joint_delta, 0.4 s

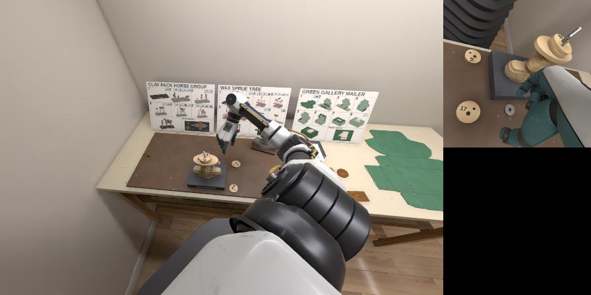R joints 13 54 92 92 -107 -86, 355 -418 127, -4 -1 -100, -15 99 0, 35, tips 15 12 125, 15 81 125, 6 44 74, -10 40 66, -21 39 60. Torso joints 446. Base. Head -45 50. Camera 46 -61 694, 45 -45 -77, -71 -71 0

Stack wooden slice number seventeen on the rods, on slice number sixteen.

R443477490450479330499t500500500i500500500m500500500r500500500l500500500 B500500500 E500500
